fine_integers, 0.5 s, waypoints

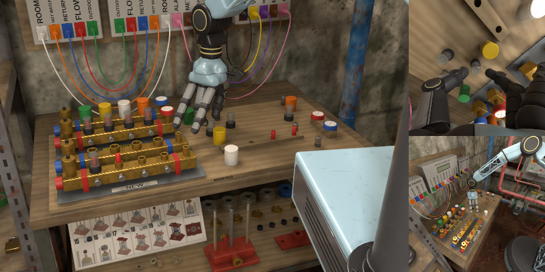R 806 289 76, -4 3 -100, -79 61 5, 36, tips 0 -31 176, 30 125 157, 0 29 178, -30 124 157. Camera -328 396 630, 88 -7 -48, -9 -100 -2
80631,28900,7569,13791,-27980,-691,3630,0,-3063,17589,3034,12473,15695,0,2896,17773,-3034,12445,15710

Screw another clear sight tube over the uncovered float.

80700,28824,6347,13791,-27989,-714,2066,0,-2143,17585,3034,12419,15731,0,2147,17771,-3034,12388,15772
